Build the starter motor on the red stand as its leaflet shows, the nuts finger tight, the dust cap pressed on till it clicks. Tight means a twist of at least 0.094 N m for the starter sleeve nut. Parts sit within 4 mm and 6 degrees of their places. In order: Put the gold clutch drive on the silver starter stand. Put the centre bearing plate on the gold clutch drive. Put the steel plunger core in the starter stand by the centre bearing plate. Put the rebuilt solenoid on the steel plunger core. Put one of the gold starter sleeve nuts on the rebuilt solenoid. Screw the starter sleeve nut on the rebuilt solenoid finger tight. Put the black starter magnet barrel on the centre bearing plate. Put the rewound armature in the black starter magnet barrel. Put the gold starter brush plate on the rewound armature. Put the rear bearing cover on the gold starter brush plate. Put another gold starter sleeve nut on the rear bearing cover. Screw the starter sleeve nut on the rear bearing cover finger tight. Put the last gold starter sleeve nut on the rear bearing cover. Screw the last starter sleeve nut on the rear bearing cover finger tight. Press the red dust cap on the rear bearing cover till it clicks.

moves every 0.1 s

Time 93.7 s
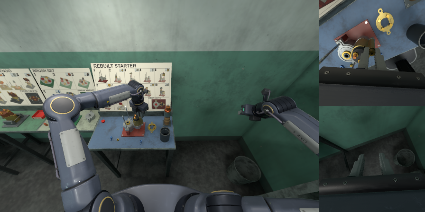C546 R623627356515582556596500474033e628578246 L474651373500600500583500445012e422574316 E500545

L499500498500556500500
L498500498500557500500
L498500498500556500500e492515505
L498500498500557500500
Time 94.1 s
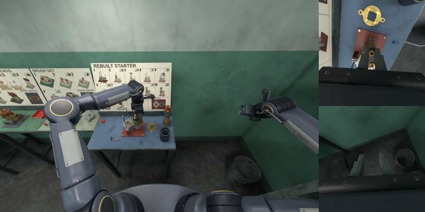C546 R623627356515582556596500474033e628578246 L474651373500600500509500400012e419579318 E500545

L498500498500557500500
L498500498500557500500
L498500498500557500500
L498500499500557500500
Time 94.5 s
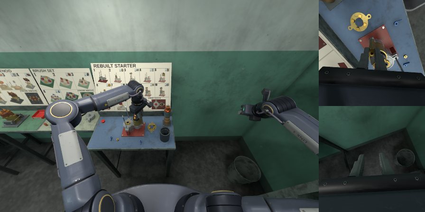C546 R623627356515582556596500474033e628578246 L474651373501600500443501418012e416583319 E500545

L498500499500558501500
L499500499500557501500
L499500499500556500500
L499500499500553500510
